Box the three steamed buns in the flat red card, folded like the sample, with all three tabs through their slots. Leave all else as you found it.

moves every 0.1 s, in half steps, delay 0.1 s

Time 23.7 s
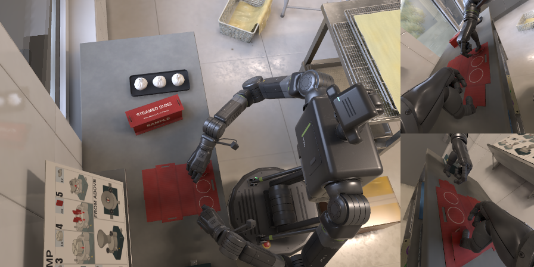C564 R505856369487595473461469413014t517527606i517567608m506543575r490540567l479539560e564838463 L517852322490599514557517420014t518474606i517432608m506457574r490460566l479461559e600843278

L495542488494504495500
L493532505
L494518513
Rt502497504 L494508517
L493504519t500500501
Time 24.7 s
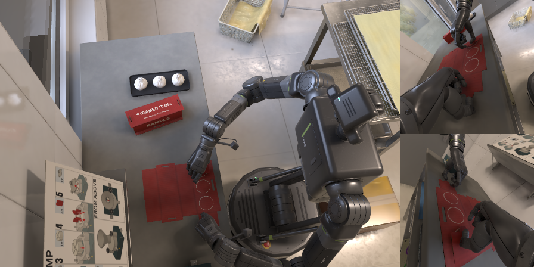C564 R505856369486595473461469413014t517527606i517567608m506543575r490540567l479539560e564838463 L516859319494599510554512416016t517475608i517432608m506457574r490460566l479461559e599842277

L496460516t501497499
L494458521t501497498
L494460526t500499499
L494462530
L493470537502498501500
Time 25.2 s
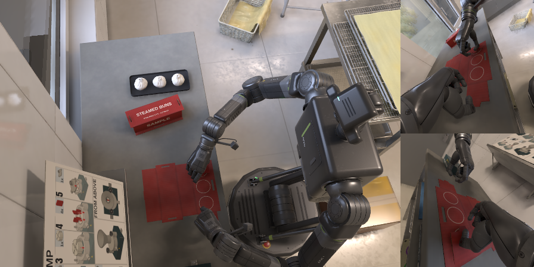C564 R505856369487595472461469413014t518527606i517567608m506543575r490540567l479539560e564838463 L515850323494599511554512417013t517473607i517432608m506457574r490460566l479461559e594840277

L490478542503496504500e480508526
Rt501496503 L488488546506492505500e488516532
L488496550508488506500e496518534
L488506552510486507500e506522537
L487512554512484508500
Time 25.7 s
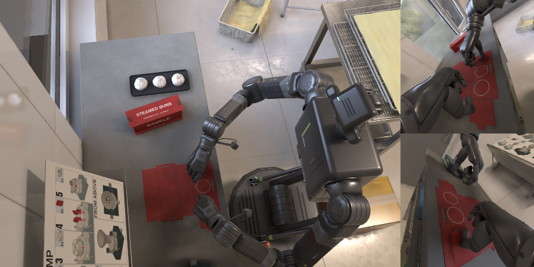C564 R505856369487595472461469413014t518527606i517567608m506543575r490540567l479539560e564838463 L513845334490599514558517420014t517473607i517432608m506457574r490460566l479461559e590843283

L488524552512484508500
Rt500495503 L489534548511482510500
L491540536509484509500
Rt500495504 L495540524507488508500
L496536513504494504500
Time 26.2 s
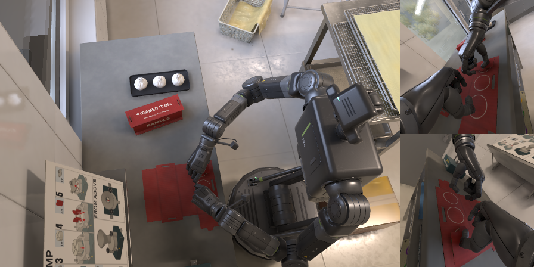C564 R505856369487595472461469413014t517526606i517567608m506543575r490540567l479539560e564838463 L509852347480596521567529431014t517473607i517432608m506457574r490460566l479461559e596849294

L499528506
Rt501495503 L500518500
hold
L499504497t500501500
hold
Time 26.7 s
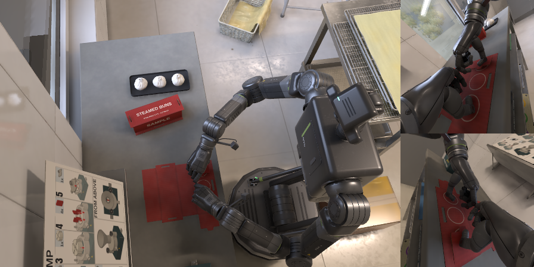C564 R505856368486595472461469413014t517526606i517567608m506543575r490540567l479539560e564838463 L509857349478595522568531434013t517473606i517432608m506457574r490460566l479461559e600851296

Rt501495502 L498504499
hold
Lt501502500
Rt501496502
hold
Lt500502501
Rt501497501
hold
hold
Lt500502501
Rt501497500
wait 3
L504488491499502497500
Rt501497501 L509472478496504496500
